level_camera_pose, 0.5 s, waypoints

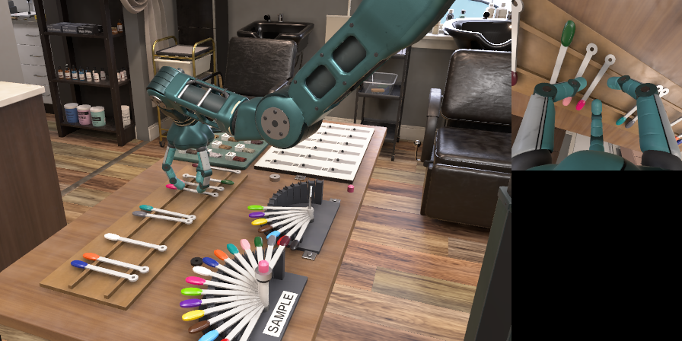R -138 458 941, 1 100 0, -37 0 -93, 39, tips 0 -27 153, 24 14 152, -24 14 152. Base. Camera 1401, 0 42 91, 100 0 0
R465614485501600500463500407039t500500500i500500500m500500500 B500500500

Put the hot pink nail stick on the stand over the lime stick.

R465615485501600500463500407038t500501500i500500501m500500501
